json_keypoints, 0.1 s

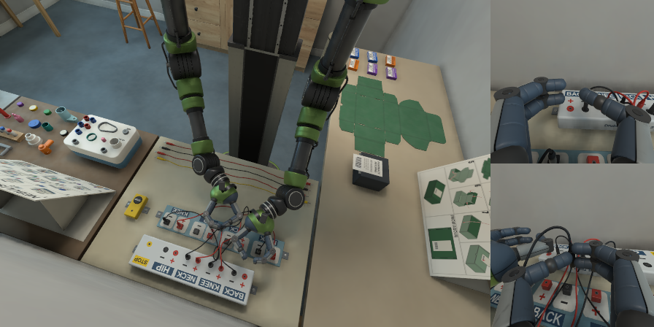R 495 41 120, 97 25 -3, 25 -97 3, 0, tips 0 -9 127, 12 8 131, -12 9 131. L 557 148 120, 100 -1 -8, -1 -100 -4, 18, tips 0 18 129, 12 -17 131, -12 -17 131. Base. Camera 664 124 810, -52 -10 -85, -28 96 6
{"right": {"points": [378.6, 10.7, 123.9, 492.1, 50.8, 120.0, 497.1, 31.4, 120.6], "thumb": [0.0, -8.5, 126.8], "index": [11.5, 8.1, 130.7], "middle": [-11.5, 9.2, 130.7]}, "left": {"points": [437.1, 148.6, 128.9, 556.5, 128.9, 118.9, 556.9, 166.5, 120.3], "thumb": [0.0, 17.9, 129.4], "index": [11.5, -16.8, 130.6], "middle": [-11.5, -16.9, 130.9]}, "base": [0.0, 0.0, 0.000]}

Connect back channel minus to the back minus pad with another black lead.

{"right": {"points": [383.8, 26.2, 104.5, 497.2, 66.4, 100.4, 502.3, 47.1, 101.0], "thumb": [0.0, 9.2, 112.9], "index": [11.5, -8.2, 119.4], "middle": [-11.5, -8.0, 119.3]}, "left": {"points": [426.3, 188.3, 135.8, 545.8, 169.1, 126.3, 546.1, 206.3, 127.7], "thumb": [0.0, 17.7, 129.3], "index": [11.5, -17.2, 131.0], "middle": [-11.5, -16.8, 130.9]}, "base": [0.0, 0.1, 0.000]}
